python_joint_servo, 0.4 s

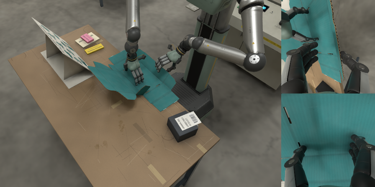R joints 86 3 -122 64 -59 10 66, 579 -38 19, -1 1 -100, 2 100 1, 121, tips 0 -71 144, 23 68 146, 0 68 146, -23 68 146. L joints 44 49 -84 130 -31 -64 99, 440 81 80, 58 -24 -78, -72 31 -63, 60, tips 0 41 145, 23 -36 147, 0 -36 147, -23 -36 147. Torso joints 794. Base. Camera 1143 722 1053, -39 -47 -79, -78 63 1
right.servo_j([1.497, 0.059, -2.128, 1.122, -1.023, 0.174, 1.155])
right.gripper.move(0.121)
right.move_thumb(0.000, -0.071, 0.144)
right.move_index(0.023, 0.068, 0.146)
right.move_middle(0.000, 0.068, 0.146)
right.move_ring(-0.023, 0.068, 0.146)
left.servo_j([0.771, 0.851, -1.458, 2.263, -0.542, -1.117, 1.725])
left.gripper.move(0.060)
left.move_thumb(0.000, 0.041, 0.145)
left.move_index(0.023, -0.036, 0.147)
left.move_middle(0.000, -0.036, 0.147)
left.move_ring(-0.023, -0.036, 0.147)
torso.move(0.794)
base.move(0.000, 0.000, 0.000)

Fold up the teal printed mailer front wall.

right.servo_j([1.483, 0.052, -2.137, 1.112, -1.013, 0.162, 1.154])
right.gripper.move(0.119)
right.move_thumb(0.000, -0.068, 0.146)
right.move_index(0.023, 0.067, 0.147)
right.move_middle(0.000, 0.069, 0.146)
right.move_ring(-0.023, 0.069, 0.146)
left.servo_j([0.811, 0.776, -1.308, 2.181, -0.890, -1.043, 1.966])
left.gripper.move(0.041)
left.move_thumb(0.000, 0.030, 0.144)
left.move_index(0.023, -0.036, 0.146)
left.move_middle(0.000, -0.036, 0.146)
left.move_ring(-0.023, -0.036, 0.146)
